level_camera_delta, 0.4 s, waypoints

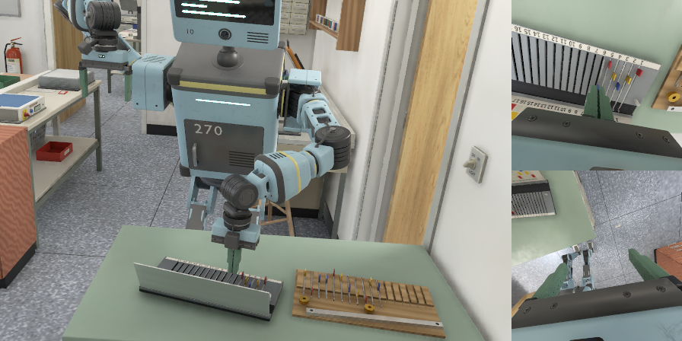R -387 307 1321, 0 100 0, -99 0 10, 110. L -4 662 1058, 0 100 -1, 97 0 -24, 2. Base. Camera 1477, 3 35 94, 100 -8 0

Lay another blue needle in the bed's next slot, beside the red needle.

R500500500 L499511500500501500499 B500500500
